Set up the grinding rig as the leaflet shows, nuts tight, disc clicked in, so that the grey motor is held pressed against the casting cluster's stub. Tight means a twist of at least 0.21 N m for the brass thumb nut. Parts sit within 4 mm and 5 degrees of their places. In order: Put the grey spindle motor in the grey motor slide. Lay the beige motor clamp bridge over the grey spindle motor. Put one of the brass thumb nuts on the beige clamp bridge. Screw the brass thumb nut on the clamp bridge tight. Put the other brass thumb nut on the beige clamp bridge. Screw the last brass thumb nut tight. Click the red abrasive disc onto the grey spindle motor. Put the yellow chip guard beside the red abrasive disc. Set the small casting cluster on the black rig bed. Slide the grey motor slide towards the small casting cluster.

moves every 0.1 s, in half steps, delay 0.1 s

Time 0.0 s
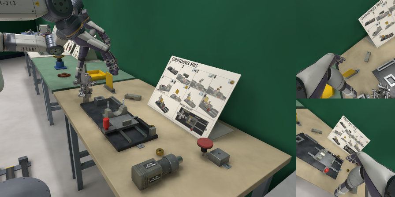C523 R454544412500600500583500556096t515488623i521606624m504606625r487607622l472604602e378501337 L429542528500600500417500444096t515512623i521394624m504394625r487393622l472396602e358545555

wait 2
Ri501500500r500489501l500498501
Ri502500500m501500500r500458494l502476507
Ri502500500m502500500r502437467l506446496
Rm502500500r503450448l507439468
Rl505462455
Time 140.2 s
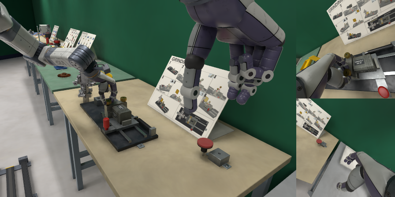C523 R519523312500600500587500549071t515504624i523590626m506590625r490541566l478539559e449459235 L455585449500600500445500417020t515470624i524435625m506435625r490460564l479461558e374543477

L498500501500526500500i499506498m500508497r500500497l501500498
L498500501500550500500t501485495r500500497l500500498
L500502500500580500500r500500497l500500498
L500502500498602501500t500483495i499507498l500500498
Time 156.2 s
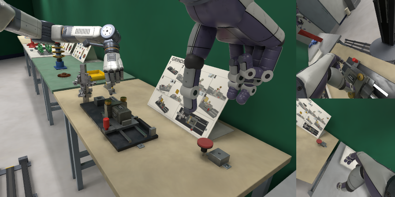C523 R519523312500600500587500549071t515504624i523590626m506590625r490541566l478539559e449459235 L461570445508600504485498599048t515497626i515410627m506457573r490460565l479461559e378522488

L588526428519478464500t500505498i500496498m500500501r500500501l500500501
L596528421521478460500t500501499i500501499
L599528419521476457500t500499500i500503500
L599528419521476457500t501486500i501513501m500500498r500500499l500500499
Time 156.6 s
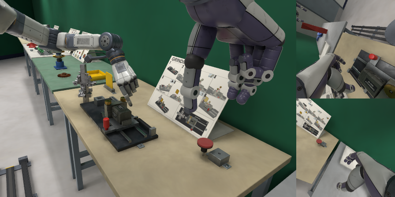C523 R519523312500600500587500549071t515504624i523590626m506590625r490541566l478539559e449459235 L480575431530593520469490594050t515498625i515409625m506456574r490460566l479461560e388529484

L599528416520478459500t500498500i500501500m501500500r499500500l501500500
L602528416521478457500t500491500i500511500m500500499r500500499l500500499
L600530417521476457500t500505499i500494499m500500501r500500501l500500501
L600530417521476457500
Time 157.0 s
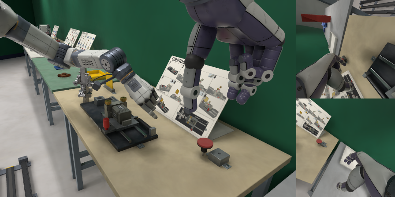C523 R519523313500600499587500549071t515504624i523590626m506590625r490541566l478539559e449459235 L502580415550577540450488586038t515490625i515418626m506456573r490460565l479461559e403543470

L602532419521476457500
L602532419521476457500
L597532420523476459500
L587530429519480464500
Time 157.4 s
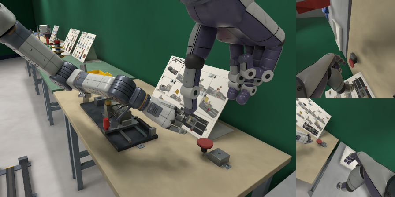C523 R519523312500600499587500549071t515504624i523590626m506590625r490541566l478539559e449459235 L524586399560554559433493574047t515495624i515411625m506456574r490460566l479461560e415558445

L575528440516484470500
L560528469513490478500e535494419
L546530492508494485500e533482455
L530524511e526480488
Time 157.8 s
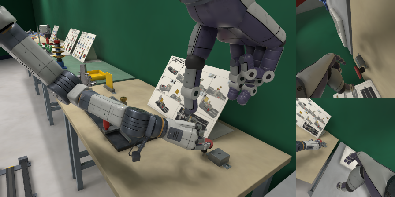C523 R519523312500600500587500549071t515504624i523590626m506590625r490541566l478539559e449459235 L538591389562536570425499566047t515495624i515410625m506456574r490460566l479461560e424562421

L519518515e517486501
L509508511500500500500e510492505
L501504504
hold
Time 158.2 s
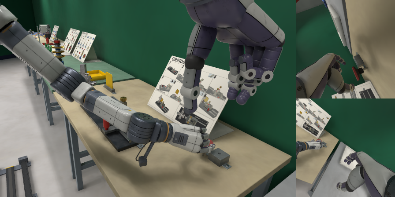C523 R519523313500600500587500549071t515504624i523590626m506590625r490541566l478539559e449459235 L542594392562534571425500566047t515495624i515410625m506456574r490460566l479461560e428558419

hold
hold
L505508506t500499500i500502500
L513518512e513488499
L521526521e524478500
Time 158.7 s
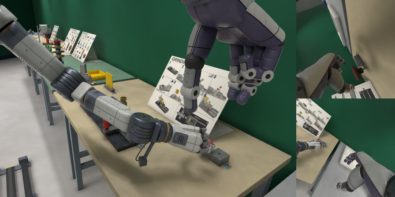C523 R519523312500600500587500549071t515504624i523590626m506590625r490541566l478539559e449459235 L542594392562534571425500566046t515495624i515411625m506456574r490460566l479461560e428558419

L528530529e528474499
L525522526e523478496
L517512520t500494500i500506500e517484501
L508504509e513488502
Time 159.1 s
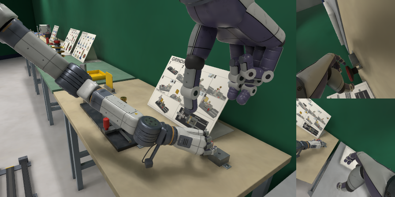C523 R519523312500600500587500549071t515504624i523590626m506590625r490541566l478539559e449459235 L547600397562534571425500566045t515494624i516412625m506456574r490460566l479461560e433554419

Lt500494500i500506500e508492503
L501500502t500495500i500506500
hold
Lt500496500i500501500
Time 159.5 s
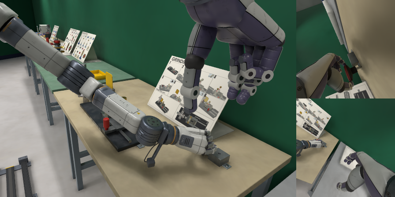C523 R519523312500600500587500549071t515504624i523590626m506590625r490541566l478539559e449459235 L548600398562534571425500566035t515488624i516420625m506456574r490460566l479461560e434552420

Lt501490499i501510499m500500499r500500499l500500499
Lt502478497i502522496m500500497r500500497l500500497
Lt502470493i503532492l501500497
Lt502470493m500500497r500500497
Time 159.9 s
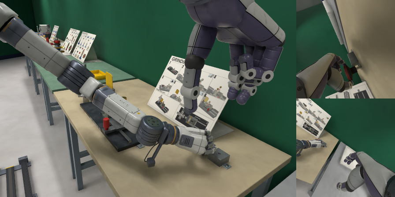C523 R519523312500600500587500549071t515504624i523590626m506590625r490541566l478539559e449459235 L548600398562534571425500566031t515486624i516421625m506456573r490460565l479461559e434552420

Lt502468492i503532491m500500497r500500497l501499497
Li504532491m500500497r500500497
L500494500m500500497r500500497l500500498
L500482500m500500497r500500497l500500498
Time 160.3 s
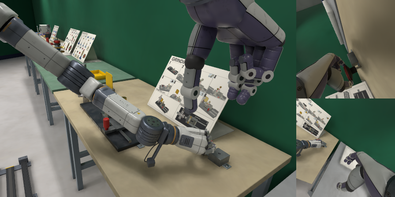C523 R519523312500600500587500549071t515504624i523590626m506590625r490541566l478539559e449459235 L548600398562534571425500566030t515485624i514422625m506456569r490460561l479460555e434552420

L497468503497498500500
L491454508496496501500m500500497r500499497l500499498
L477446520489490502500
L458446537478482506500
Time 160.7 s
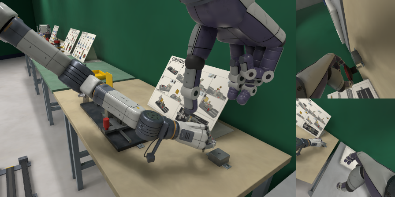C523 R519523312500600500587500549071t515504624i523590626m506590625r490541566l478539559e449459235 L547594399561536571424501565030t515485624i515422625m506456566r490460558l479460553e434551424

L440444553470476508500m500499498r499499499l500499499e468504573
L426438565464470510500
L419432571462468512500
L419434571461466513500r500499499
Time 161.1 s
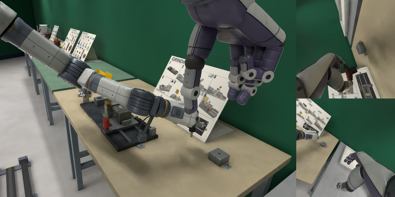C523 R519523312500600500587500549071t515504624i523590626m506590625r490541566l478539559e449459235 L535583409547553571414508551031t515485624i515422625m506455563r490458557l478459551e427552438

L419434571460466511500
L417432572460466511500e461494555
L417436575458466513500e460490554
L414442578458464513500e458490550
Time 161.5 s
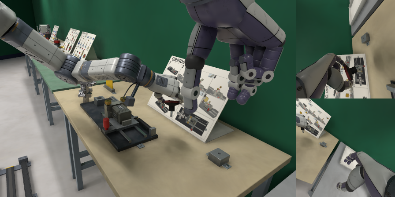C523 R519523312500600500587500549071t515504624i523590626m506590625r490541566l478539559e449459235 L517570423527575561405512527031t515485624i515422625m506455563r490458556l478459551e417553451

L411454581457464514500
L409468582457464514500
L409482585457464514500
L408498583457464514500
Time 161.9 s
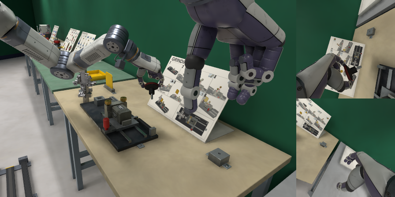C523 R519523312500600500587500549071t515504624i523590626m506590625r490541566l478539559e449459235 L498561439508592539400508500031t515485624i515422625m506455563r490458556l478459551e407551461

L406514584457462514500
L406530584458464513500
L408540586458466513500
L408546583458466513500
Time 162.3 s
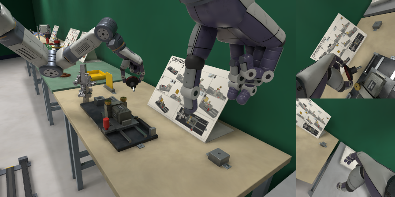C523 R519523312500600500587500549071t515504624i523590626m506590625r490541566l478539559e449459235 L478563455493599509403495475031t515485624i515422625m506455563r490458556l478459551e389552468

L409548582460466511500
L409550582461466513500
L411548578461468513500
L414550575462470512500
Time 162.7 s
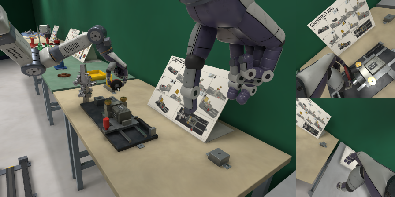C523 R519523312500600500587500549071t515504624i523590626m506590625r490541566l478539559e449459235 L459573470487596477413477457031t515485624i515422625m506455563r490458556l478459551e367552471

L428556563470476508500
L449564545480482507500
L471566525488490505500
L488566511494496502500
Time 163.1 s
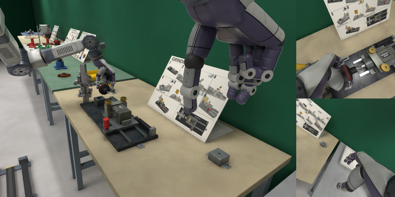C523 R519523313500600500587500549071t515504624i523590626m506590625r490541566l478539559e449459235 L444584482487587453423461449031t515485624i515422625m506455563r490458556l478459551e355552468

L497554503
L500538500
L500520500
hold
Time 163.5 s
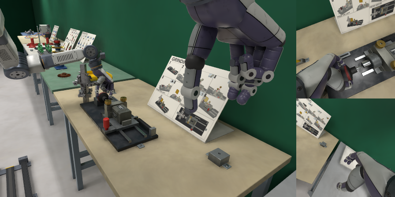C523 R519523312500600500587500549071t515504624i523590626m506590625r490541566l478539559e449459235 L442595484487586450425459449031t515485624i515422625m506455563r490458556l478459551e354555465

L500502500
hold
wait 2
L502500499
L506500498499502498500
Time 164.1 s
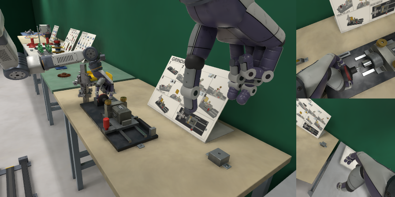C523 R519523312500600500587500549071t515504624i523590626m506590625r490541566l478539559e449459235 L442596484487586450425459448031t515485624i515422625m506455563r490458556l478459551e354555465

L509500498
L507500499499504498500
L506500498t501468492r500499500
L506498495
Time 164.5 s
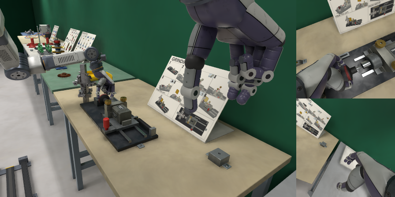C523 R519523312500600500587500549071t515504624i523590626m506590625r490541566l478539559e449459235 L444597483487586450423459450031t515485624i515422625m506455563r490458556l478459551e355555465

L508498491
L506500489
L506500489
L506500489
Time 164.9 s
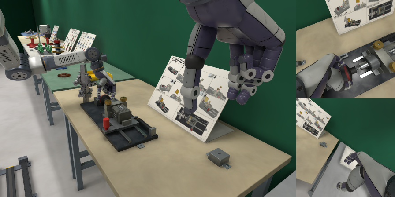C523 R519523312500600500587500549071t515504624i523590626m506590625r490541566l478539559e449459235 L445596482487586450423459450031t514485624i515422625m506455563r490457556l478459551e356556465

L505500490
L505500490
L505498490
L506498489
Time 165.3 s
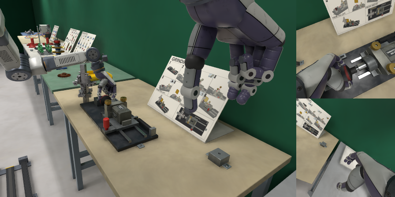C523 R519523312500600500587500549071t515504624i523590626m506590625r490541566l478539559e449459235 L446597480487586450423459450031t514485624i515422625m506455563r490457556l478459551e356556464

L506500489
L506500489
L506500489
L506500489
